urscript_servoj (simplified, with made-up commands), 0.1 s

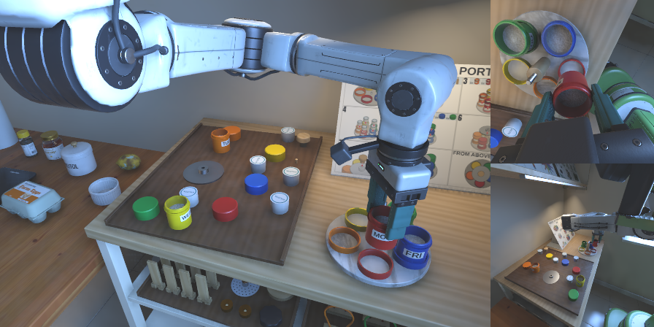R joints 3 78 95 110 -77 -89 -51, 535 -345 132, 0 0 -100, -88 -47 0, 56. Torso joints 507. Base. Camera 51 -287 531, 79 31 -54, 33 -94 -5
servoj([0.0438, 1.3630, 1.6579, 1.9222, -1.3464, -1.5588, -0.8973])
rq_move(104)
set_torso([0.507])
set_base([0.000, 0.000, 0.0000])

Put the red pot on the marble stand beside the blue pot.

servoj([0.0392, 1.3429, 1.6779, 1.9134, -1.3207, -1.5457, -0.8894])
rq_move(120)
set_base([0.000, 0.000, 0.0001])
